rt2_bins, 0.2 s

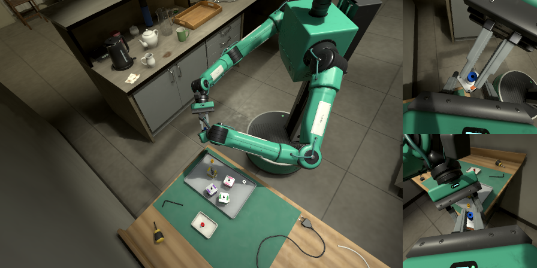R 629 351 963, 0 83 -56, 100 0 0, 15. L 629 350 913, 26 -61 -75, -92 -40 1, 54. Camera 608 938 1735, 4 -58 -81, -99 6 -10

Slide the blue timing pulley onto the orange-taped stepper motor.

0 127 128 124 128 128 128 255 128 128 128 128 128 128 152
